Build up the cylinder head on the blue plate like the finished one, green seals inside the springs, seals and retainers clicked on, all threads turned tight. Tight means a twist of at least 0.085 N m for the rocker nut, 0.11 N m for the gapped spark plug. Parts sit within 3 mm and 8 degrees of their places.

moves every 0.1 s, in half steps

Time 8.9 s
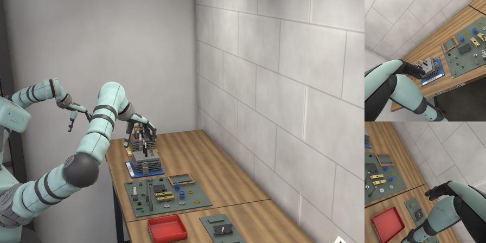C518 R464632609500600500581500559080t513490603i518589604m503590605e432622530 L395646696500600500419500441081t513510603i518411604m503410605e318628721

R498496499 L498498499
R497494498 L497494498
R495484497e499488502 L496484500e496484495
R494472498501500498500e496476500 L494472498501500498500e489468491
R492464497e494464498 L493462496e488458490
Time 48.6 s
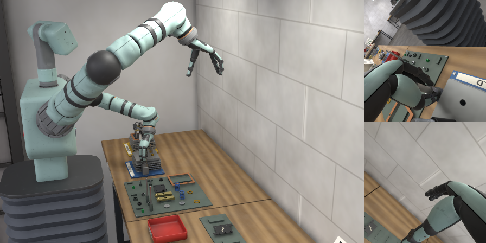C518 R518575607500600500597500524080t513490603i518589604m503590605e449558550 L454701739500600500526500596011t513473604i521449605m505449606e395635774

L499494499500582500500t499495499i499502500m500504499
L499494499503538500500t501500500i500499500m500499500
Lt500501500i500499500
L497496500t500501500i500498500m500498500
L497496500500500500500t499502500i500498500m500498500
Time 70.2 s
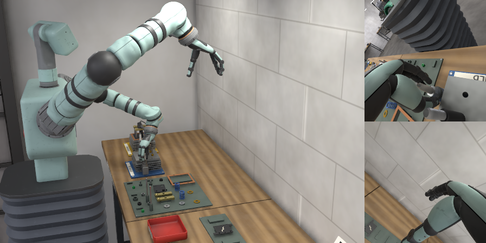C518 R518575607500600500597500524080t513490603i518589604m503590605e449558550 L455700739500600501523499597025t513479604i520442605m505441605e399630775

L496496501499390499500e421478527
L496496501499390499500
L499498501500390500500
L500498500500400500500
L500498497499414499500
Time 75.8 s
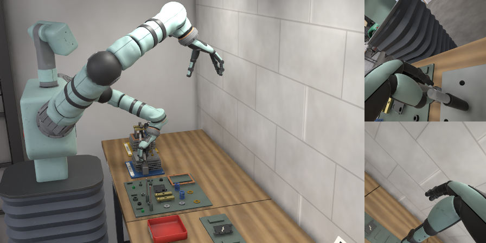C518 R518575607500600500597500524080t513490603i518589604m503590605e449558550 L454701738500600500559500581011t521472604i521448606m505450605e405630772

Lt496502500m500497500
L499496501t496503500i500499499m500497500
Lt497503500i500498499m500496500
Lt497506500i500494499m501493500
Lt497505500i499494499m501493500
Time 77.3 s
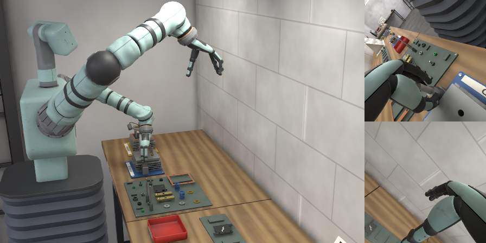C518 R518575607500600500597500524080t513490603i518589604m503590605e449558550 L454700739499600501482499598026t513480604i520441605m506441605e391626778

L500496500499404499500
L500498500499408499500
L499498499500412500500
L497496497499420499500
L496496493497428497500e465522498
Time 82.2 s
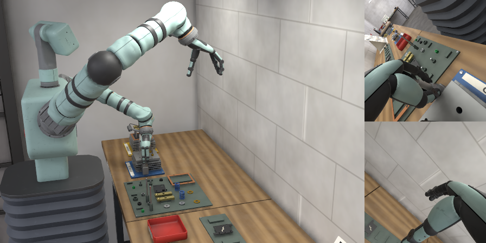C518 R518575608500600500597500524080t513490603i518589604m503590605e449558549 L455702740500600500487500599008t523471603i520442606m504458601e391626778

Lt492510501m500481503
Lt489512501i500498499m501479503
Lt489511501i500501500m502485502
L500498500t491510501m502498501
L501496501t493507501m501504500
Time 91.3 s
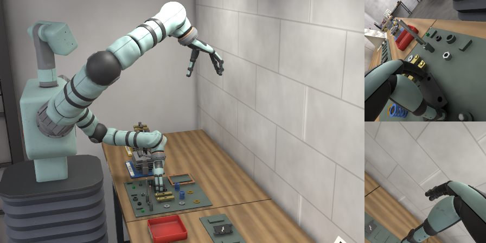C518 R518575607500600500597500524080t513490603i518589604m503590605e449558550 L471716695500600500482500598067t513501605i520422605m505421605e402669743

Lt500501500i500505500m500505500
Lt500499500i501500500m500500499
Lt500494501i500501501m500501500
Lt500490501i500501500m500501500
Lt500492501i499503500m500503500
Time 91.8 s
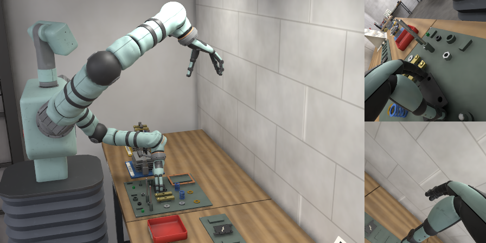C518 R518575607500600500597500524080t513490603i518589604m503590605e449558550 L471716695500600500482500598065t513499605i520422605m505422605e402669743

hold
Lm500504500
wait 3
L499496501
hold
hold
L499484501
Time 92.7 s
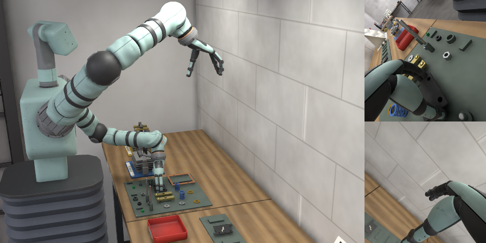C518 R518575607500600500597500524080t513490603i518589604m503590605e449558550 L471716695500600500482500598064t513500605i520423605m505422605e402669743

L499472501
L499468499
L499470499e503496503
L499482501
L497492500
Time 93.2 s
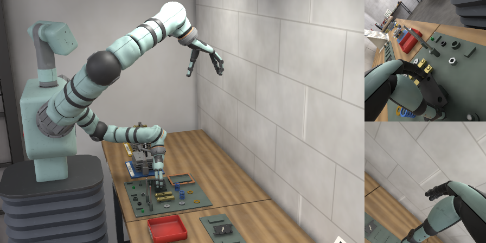C518 R518575607500600500597500524080t513490603i518589604m503590605e449558550 L471710695500600500482500598064t513500605i520423605m505422605e402668745

hold
hold
L497480506
L494462511
L488446531500498500500
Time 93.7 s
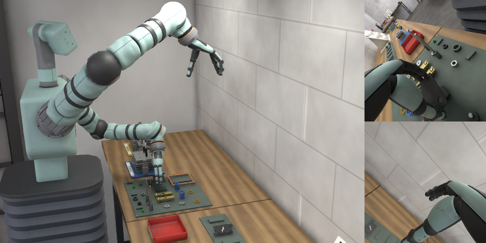C518 R518575607500600500597500524080t513490603i518589604m503590605e449558550 L471704697500600500482500598064t513500605i520423605m505422605e402666747

L480436552499498501500
L473438570500496503500
L468446583500496503500
L465454588498496504500e460464551
L463458592498496504500e458464545
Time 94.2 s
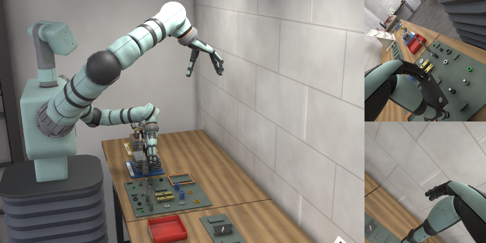C518 R518575607500600500597500524080t513490603i518589604m503590605e449558550 L463690718498600499478500598064t513500605i520423605m505422605e394656762

L465464594498496504500
L466468595501496504500
L463472595501496504500
L463476595498494504500
L465480591498494504500
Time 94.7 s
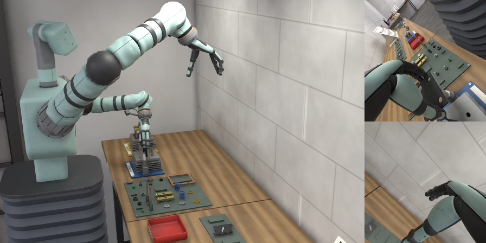C518 R518575607500600500597500524080t513490603i518589604m503590605e449558550 L453682745495600498473501596064t513500605i520423605m505422605e381644773

L469486584501496504500e471472516
L476494564e481488507
L483500541501498501500e489494503
L491502520e496496501
L497498503
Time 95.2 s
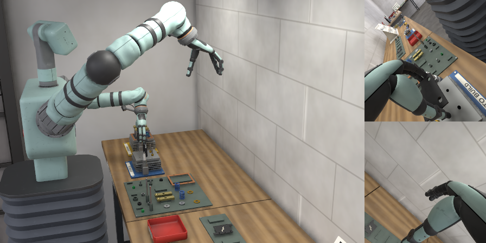C518 R518575607500600500597500524080t513490603i518589604m503590605e449558550 L449682758493600498472500596064t513500605i520423605m505422605e376640775

hold
hold
hold
hold
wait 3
L499512496
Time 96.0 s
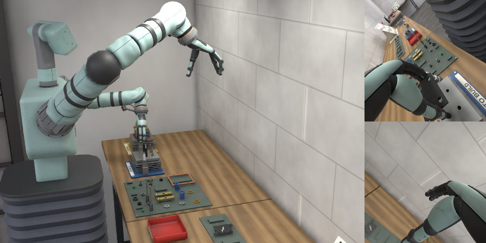C518 R518575607500600500597500524080t513490603i518589604m503590605e449558550 L449682757493600499472499596064t513500605i520423605m505422605e376640775

L499528496
L499532499
L499528499
L499518499
L497506497
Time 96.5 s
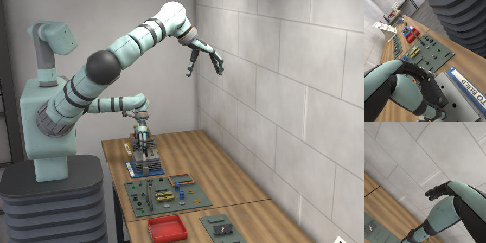C518 R518575607500600500597500524080t513490603i518589604m503590605e449558550 L449690757493600498472500596064t513500605i520423605m505422605e377645773

L497500497
L497498497
hold
L497496497
L496498498
hold
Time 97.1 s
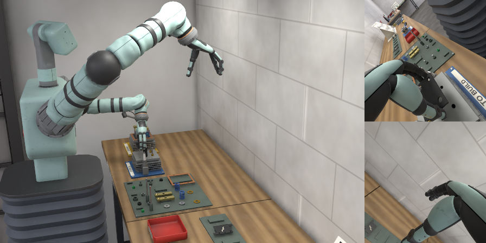C518 R518575607500600500597500524080t513490603i518589604m503590605e449558550 L449691757493600499472499596064t513500605i520423605m505422605e376645772

L497496500
L497496500
hold
L500498500
hold
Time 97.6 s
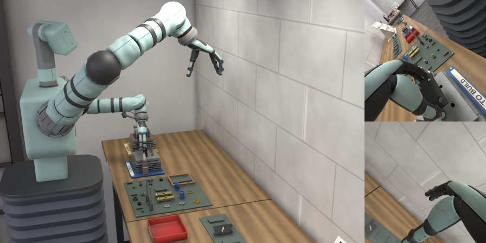C518 R518575607500600500597500524080t513490603i518589604m503590605e449558550 L449691757493600499472499596064t513500605i520423605m505422605e376645773

L499496496
hold
L497498497500500497500
L497500500
L499498499500500497500
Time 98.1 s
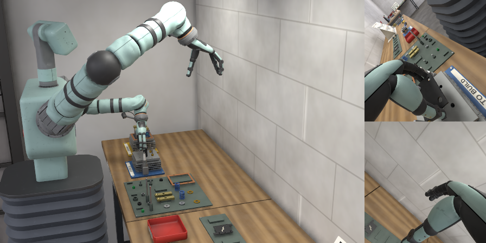C518 R518575607500600500597500524080t513490603i518589604m503590605e449558550 L449691757494600499472500596064t513500605i520423605m505422605e376645772

L499498499
L499498499500500497500
L497498497502500496500
L497498497
hold
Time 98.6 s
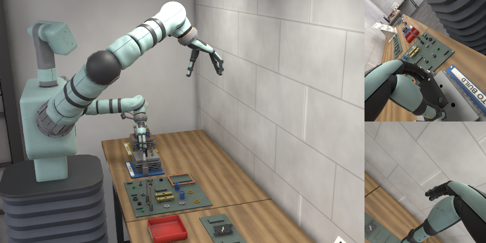C518 R518575607500600500597500524080t513490603i518589604m503590605e449558550 L449692757497600499472500596064t513500605i520423605m505422605e375646772

hold
L497504500502500496500
L496512498503500492500
L497522497503500492500
L496530498503500492500
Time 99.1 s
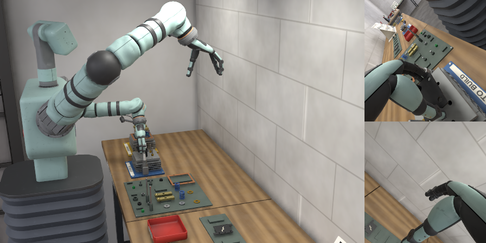C518 R518575607500600500597500524080t513490603i518589604m503590605e449558550 L449696757502600501472500596064t513500605i520423605m505422605e373649770

L496530498
L497524497
L499514499
L499502499
hold
hold
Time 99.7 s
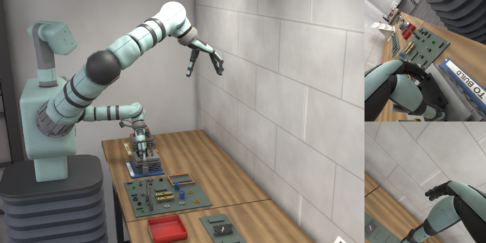C518 R518575607500600500597500524080t513490603i518589604m503590605e449558550 L448701757503600501472500596064t513500605i520423605m505422605e372652768

Lt500497500i500502500m500502500
Lt500499500i500499500m501500500
Lt500501500m500499500
Lt500501500i500498500m500498500
Lt500502500i500498500m500497500
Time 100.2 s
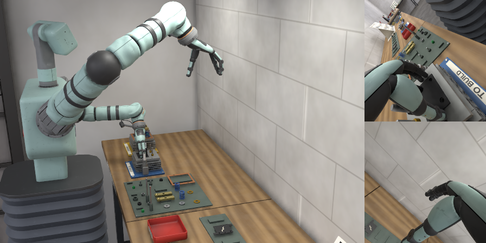C518 R518575607500600500597500524080t513490603i518589604m503590605e449558550 L448701757503600501472500596067t513501605i520421605m506421605e372652768

Lt500502500i500497500m500496500
L499498499t500501500
Lm500497500
Lt500499500
hold
L499486499
L499468499
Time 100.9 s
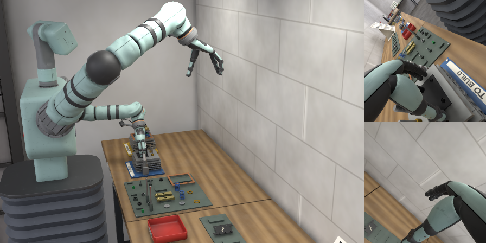C518 R518575607500600500597500524080t513490603i518589604m503590605e449558550 L448699757503600501472500596071t513502605i520419605m506417605e372651769

L499448499t500501500i500498500m500499500
L499432499t500502500
L499430499t500502500
L499440499t500502500e501474516
L499460499
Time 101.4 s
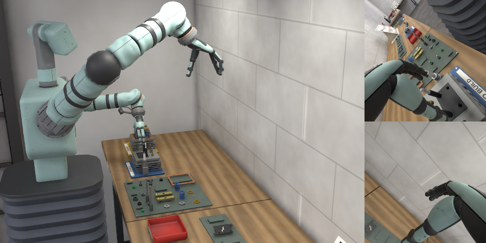C518 R518575607500600500597500524080t513490603i518589604m503590605e449558550 L448683757503600502472499596075t512505605i520417605m506416605e371643774

L499482499
L499492499
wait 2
Lm500501500
Lt500501500i498498500m499512499
Lt500503499i495496499m498535486
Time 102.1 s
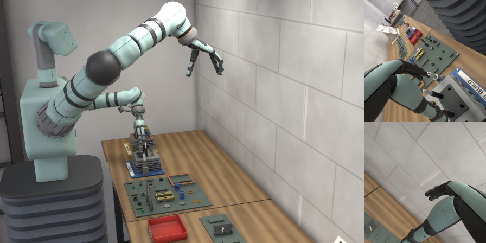C518 R518575607500600500597500524080t513490603i518589604m503590605e449558550 L448682757503600501472499596075t512505605i519416605m506419605e371642774

Lt500505499i494495499m499543467
Lt500505499i495497499m501532462
Lm501514471
hold
Lm500501495
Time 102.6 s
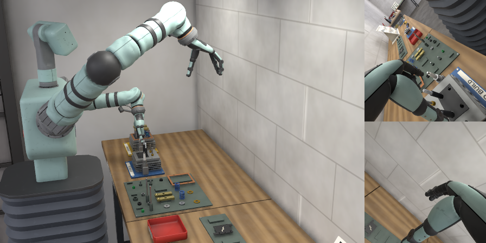C518 R518575607500600500597500524080t513490603i518589604m503590605e449558550 L449682757503600501472499596060t512510603i513411604m505463564e371642774

hold
L499498493500496500500t500490501i500505501
L502498484500492500500t500484501i500510501
L506502472500484500500t500485501i500511501
L510512458499474501500t500487500i500513500
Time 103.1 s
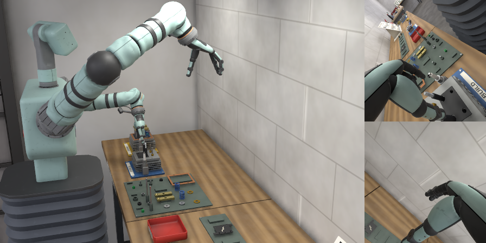C518 R518575607500600500597500524080t513490603i518589604m503590605e449558550 L449683754503600502465499594042t513497604i513421605m505464562e371643774

L511518448497470500500t500487500i500513500
L513522444499466499500t500486500i500512500
L516526441500464500500t500488500i500512500e495540474
L516526441499464501500t500491500i500512500e498542472
L514526440497464500500t500501500i500502500e499540470
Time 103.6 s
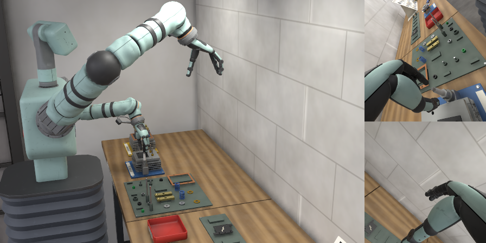C518 R518575607500600500597500524080t513490603i518589604m503590605e449558550 L454690739501600501437500578016t512480605i513439605m505464562e369652768

L513528441499466499500t501492498i501511498m500500498e500542467
L514530442500466500500t500498500i500504500m500499500e504546463
L514530442499464501500t500497500e507548458
L516530441499464501500t500495499i500504499m500500501e507550449
L516530441500464500500t501484495i502516494m500500498e507552441
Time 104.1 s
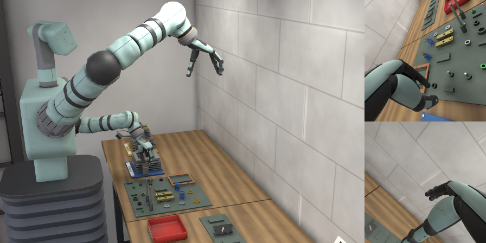C518 R518575607500600500597500524080t513490603i518589604m503590605e449558550 L458699722500600500415500552009t513476604i513446605m505463562e371665757

L514530442500466500500t500499500i500502500m500501500e506552437
L513530447500468500500t501494498i501506498m500500499
L510526455500472500500t499509503i498490503m500500501
L507522469500480500500i499493502m500500501
L502514482501488499500
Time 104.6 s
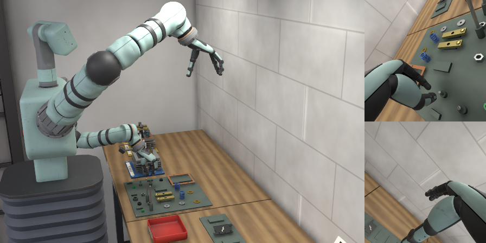C518 R518575607500600500597500524080t513490603i518589604m503590605e449558550 L462707709499600500404500527005t513473604i513448605m505463562e372676741

L499504493
Lt500501500
hold
L499498501
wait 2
L499498501
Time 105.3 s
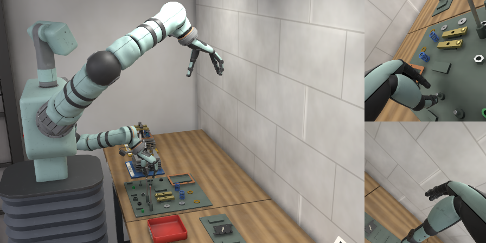C518 R518575607500600500597500524080t513490603i518589604m503590605e449558550 L462708708500600500403500525009t512476604i513446605m505464562e372677739

hold
hold
L499510501
L499520501
L499524501
L497522500
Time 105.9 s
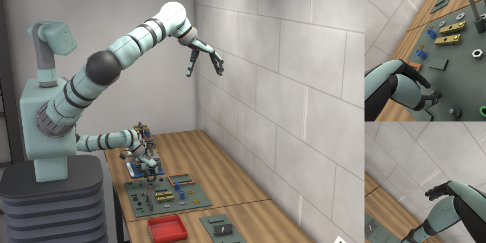C518 R518575607500600500597500524080t513490603i518589604m503590605e449558550 L462713709500600500403500525009t512476604i513446605m505464562e371677739

L497512500
L497502500
hold
Lt500497500i500503500
Lt500495500i500505500
Lt500495500
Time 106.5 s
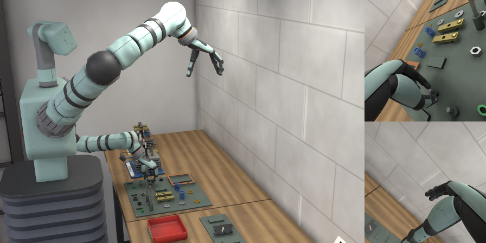C518 R518575607500600500597500524080t513490603i518589604m503590605e449558550 L462714709500600500403500525005t512474605i513448605m505464562e371677739

Lt500495500i500505500
Lt500495500i500505500
Lt500495500i501505500
Lt500495500i501506500
Lt501497499i501504499
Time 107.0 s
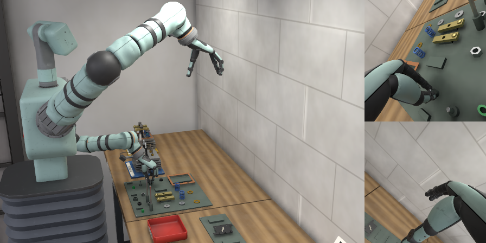C518 R518575607500600500597500524080t513490603i518589604m503590605e449558550 L462714709500600500403500525000t512469605i514453606m505464562e371677739

Lt501496498i501506497m500500498
Lt501495498i501505498m500500497
Li500503498
Lm500500497
hold
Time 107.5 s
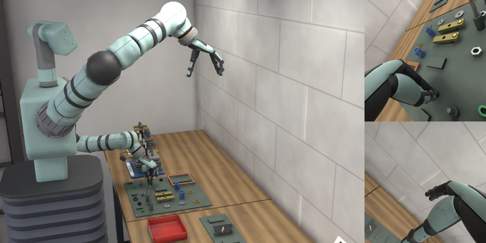C518 R518575607500600500597500524080t513490603i518589604m503590605e449558550 L463714709500600500403500525000t513470605i514456606m505463559e371677739

L497496500
L497480500
L497466500m500500499
L499474501
hold
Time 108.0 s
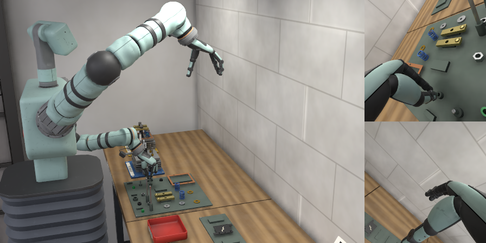C518 R518575607500600500597500524080t513490603i518589604m503590605e449558550 L462710709500600500403500525000t513470605i514456606m505463557e372677739

Lt501495498i500501499
Li500501499
L499496501i500501499
L498482504i500501499
L497468511500496500500
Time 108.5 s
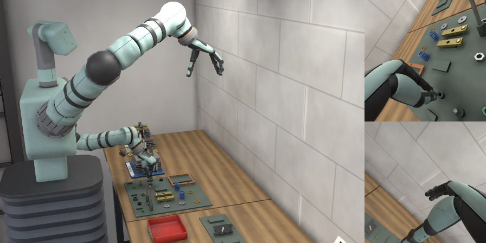C518 R518575607500600500597500524080t513490603i518589604m503590605e449558550 L462708709500600500403500525000t513470604i514456606m505463557e372677740

L496456531497486500500
L497450552497478500500
L497454569499472499500
L498462579499468499500
L499472583499466499500e490494510
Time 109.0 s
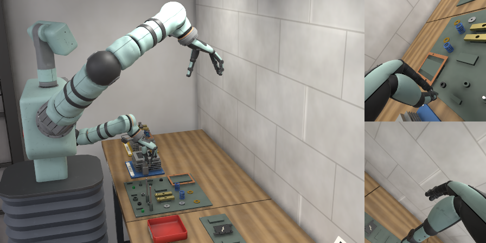C518 R518575607500600500597500524080t513490603i518589604m503590605e449558550 L462697724501600498400501503000t513470604i514456606m505463557e371674745

L499480583499466499500e491496505
L496486581500466500500
L496492578500468500500t500494499i500502499
L497502566499472499500
L497512549500478500500i500501499
